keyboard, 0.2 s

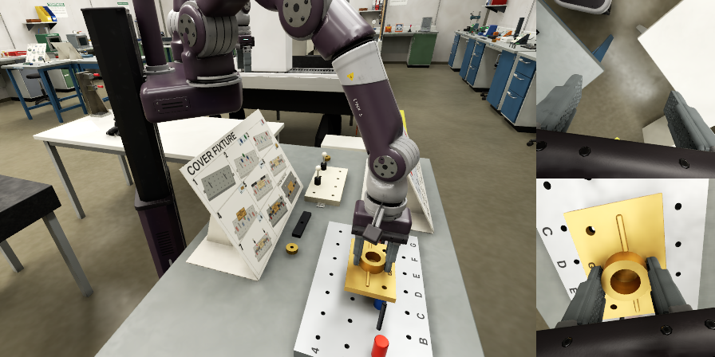R 191 434 421, -1 100 0, -94 -1 33, 48. L -107 187 1269, -1 100 0, -35 0 94, 94. Base. Camera 521, -2 49 87, 100 4 0

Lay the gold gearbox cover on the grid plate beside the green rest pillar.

R> f4 w1 x10
